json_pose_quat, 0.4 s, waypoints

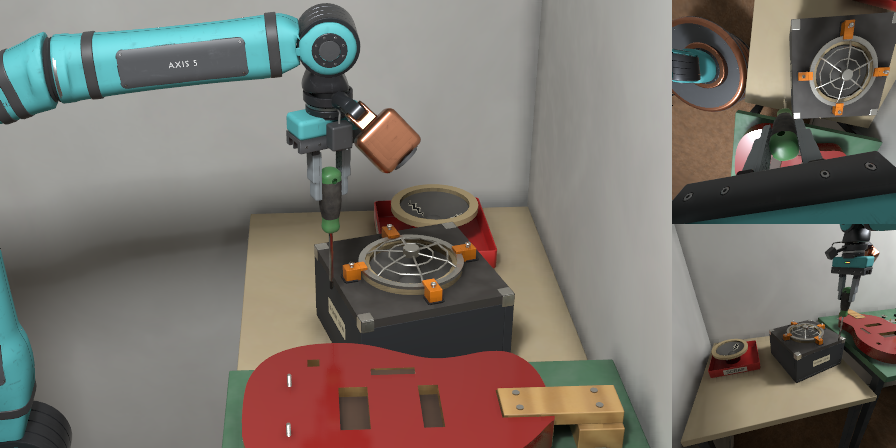R 489 -267 1094, -1 0 -100, 99 -16 -1, 31. Base. Camera -357 -1456 1814, 52 72 -47, 81 -59 -2
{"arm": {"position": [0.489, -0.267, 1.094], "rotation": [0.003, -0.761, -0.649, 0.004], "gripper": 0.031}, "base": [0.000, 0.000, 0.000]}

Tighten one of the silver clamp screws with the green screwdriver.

{"arm": {"position": [0.502, -0.256, 1.104], "rotation": [0.000, -0.331, -0.944, 0.000], "gripper": 0.022}}
